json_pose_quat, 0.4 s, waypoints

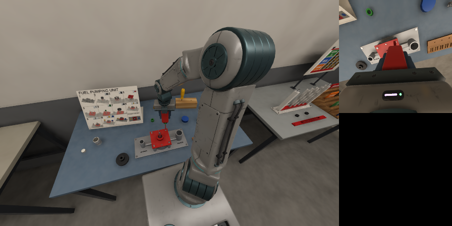R 431 23 222, -1 0 -100, -28 -96 0, 42. Base. Camera -3 127 759, 63 -19 -75, -29 -96 0
{"arm": {"position": [0.431, 0.023, 0.222], "rotation": [0.000, -0.990, 0.141, 0.003], "gripper": 0.042}, "base": [0.000, 0.000, 0.000]}

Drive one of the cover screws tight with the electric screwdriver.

{"arm": {"position": [0.430, 0.022, 0.216], "rotation": [0.002, -0.990, 0.143, 0.002], "gripper": 0.032}}
